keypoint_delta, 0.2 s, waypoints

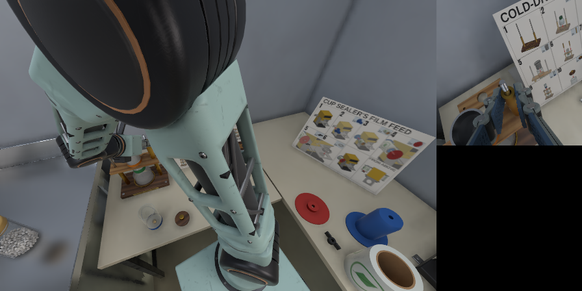R -281 430 436, 2 67 74, 100 -1 -2, 19. Base. Camera 668, 0 71 70, 100 0 0

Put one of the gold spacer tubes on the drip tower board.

R500499501473502499527502498 B500499500
